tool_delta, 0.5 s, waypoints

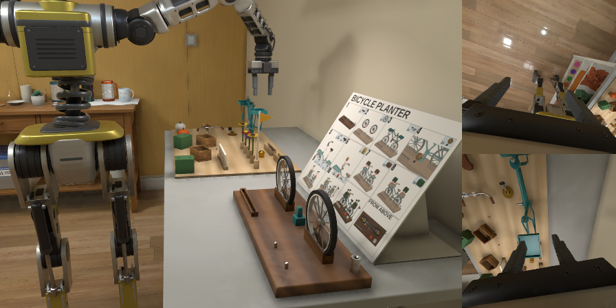R 127 199 1438, 2 100 -5, 95 0 31, 51. L -774 22 1370, 0 100 0, 96 0 29, 110. Base. Camera 404, 0 30 95, 100 -1 0

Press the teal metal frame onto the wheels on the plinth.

R559480528501505517500 L500500500 B500500500
